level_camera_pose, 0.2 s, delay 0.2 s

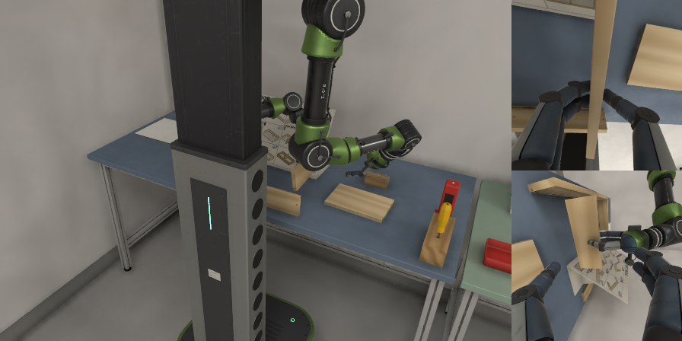R 316 698 1282, -79 33 51, -29 -94 16, 106, tips 0 -62 145, 12 61 147, -12 61 147. L 190 763 1374, 3 100 -2, 87 -3 -50, 8, tips 0 14 144, 12 -11 146, -12 -11 146. Base. Camera 905, 0 50 86, 100 1 0
R579674571421533551471406516106t500500500i500500500m500500500 L548691594503600498587497450008t500500500i500500500m500500500 B500500500

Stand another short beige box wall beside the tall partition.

R579674571421533551471406517105 L552698586494600503587506452000t500465477i500531482m500531481
